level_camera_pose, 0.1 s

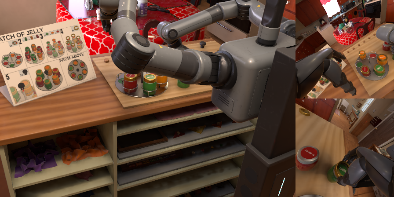R 209 769 1457, 0 100 0, 100 0 -6, 51, tips 17 13 124, 27 80 125, 6 80 124, -14 43 56. L -102 553 1304, 17 98 5, 31 -1 -95, 94, tips 17 9 123, 29 -102 125, 6 -103 125, -13 -40 66. Base. Camera 870, 2 54 84, 100 -4 0
R552692614500600500600500494051t500500500i500500500m500500500r500500500 L475638576517598505531499405094t500500500i500500500m500500500r500500500 B500500500

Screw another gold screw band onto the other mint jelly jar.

R552693614500600500599500487036t503530494i499486498m500484496 L475638576517598505531500405095t499500500i500499499
